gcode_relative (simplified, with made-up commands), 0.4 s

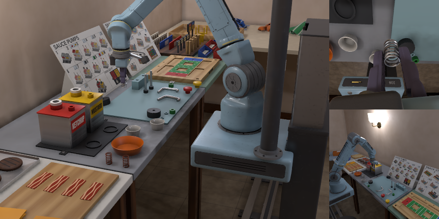R 513 6 166, 0 0 -100, 26 -97 0, 19. Base. Camera -178 1432 688, 32 -87 -38, -94 -34 -1

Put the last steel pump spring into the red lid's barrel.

G91 G1 X50.2 Y82.8 Z12.4 A0.0 B0.0 C0.0 S0.0
